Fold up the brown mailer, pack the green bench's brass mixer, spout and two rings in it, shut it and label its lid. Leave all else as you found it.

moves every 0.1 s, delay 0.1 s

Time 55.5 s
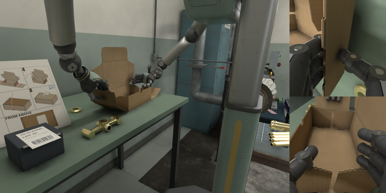C516 R492561528448514416416478549058t500461646i523537646m500537647r477536647e579486564 L453558455530575558465566433000t500508643i523494647m500493646r477494647e452450363

L519485535475501514500e480482557
L519491534474500515500t500481490i500517491m500514493
Rt500500499r500500499 L518496534474500515500
L518500534474500515500
L517504533475500514500
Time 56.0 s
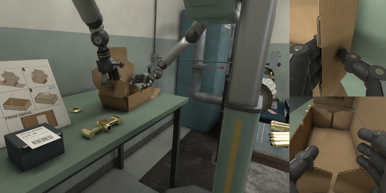C516 R492561528448514416416477549057t500462645i523537646m500537647r477536646e579487564 L462552471509598516454518413000t500507643i523493647m500493646r477494647e444443404

Rt500499500 L516506532477500513500t500482491r500519490
Rt500498500r500501501 L511506523484500509500
L504504510494500504500
Rt500497500
hold
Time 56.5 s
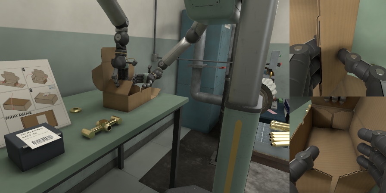C516 R492562529448513416416477549057t500463644i523537646m500537647r477537646e579486564 L467553481493599487454485412000t500508643i523493647m500493646r477494647e451444433

hold
Rt500497501r500500501
Lt500485493i500515492m500512494r500517491
L497502498505500497500t500493498i500507497m500505498r500507497
L493501491510500494500t500501500i500499500m500499500r500499500
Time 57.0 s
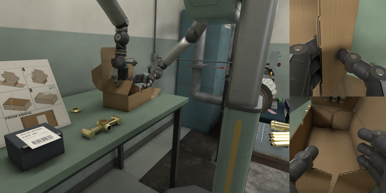C516 R492561529448513416416477549058t500461645i523537646m500537647r477537647e579486564 L467553481493599488454486412000t500508643i523493647m500493646r477494647e450443430

L491500486512500493500
L490500485513500492500t500501500
L490499485514500491500t500501500i500500499m500500499r500500499
L490496484515500491500t500503500i500499499m500498499r500499499
Rr500499500 L488488481519500488500t500508501i500494499m500493499r500493499
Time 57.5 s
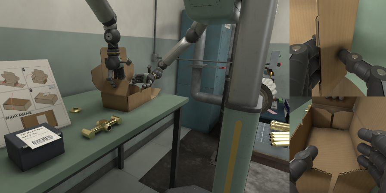C516 R492561529448513416416477549059t500461645i523537646m500537647r477538647e579486564 L463551474506599511454513412001t500509642i523491648m500490647r477491647e444443400

Rt500499500 L485480476524499486500t500515502i500488499m500489500r500487499
L480483467525499485500t500517502i500486500m500488501r500486500
L475494457523500486500t500515501i500487500m500488501r500487500
Rt500499499 L471506452521500488500t500511501i500491500m500491500r500491500
L471516451518500490500e520506460
